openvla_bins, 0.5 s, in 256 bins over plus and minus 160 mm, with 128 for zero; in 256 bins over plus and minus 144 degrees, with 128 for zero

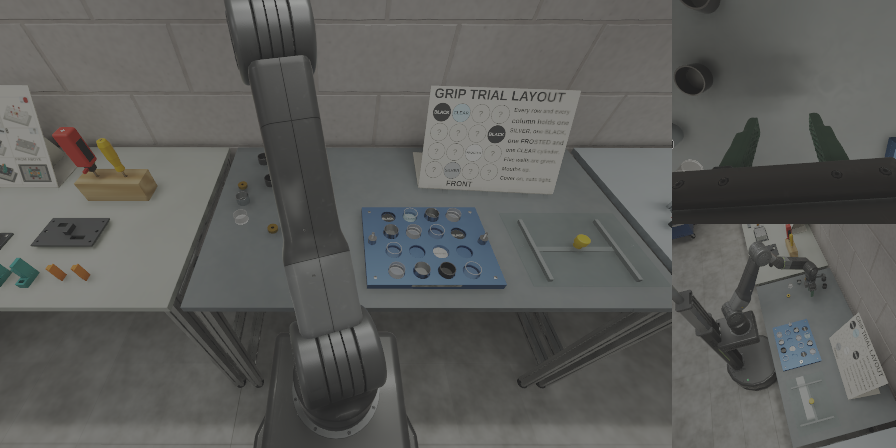R -96 -156 911, 0 66 75, 100 0 0, 52. Base. Head 0 49. Camera 670, 0 -66 -75

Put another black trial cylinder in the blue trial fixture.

48 110 156 128 128 128 121 128 128 128 128 128
